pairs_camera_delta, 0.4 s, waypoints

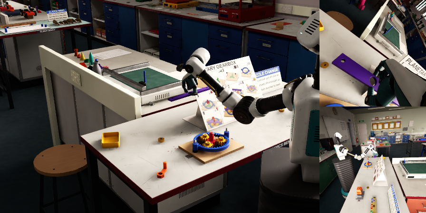R 150 -55 1876, 15 94 31, -45 -22 87, 19, tips 17 23 107, 17 69 108, 7 45 62, -10 43 56, -22 41 51. Base. Camera 885, -3 -92 -38

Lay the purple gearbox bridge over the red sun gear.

position x=+69 y=+119 z=-63 rotation rx=+2.6 ry=-7.1 rz=+2.5 grip=-15 thumb thumb_x=+0 thumb_y=+8 thumb_z=-3 index index_x=+1 index_y=-9 index_z=-3 middle middle_x=+0 middle_y=+0 middle_z=+0 ring ring_x=+0 ring_y=+0 ring_z=+0 little little_x=+1 little_y=-1 little_z=+1 | base forward=+0 left=+0 turn_left=+0.0
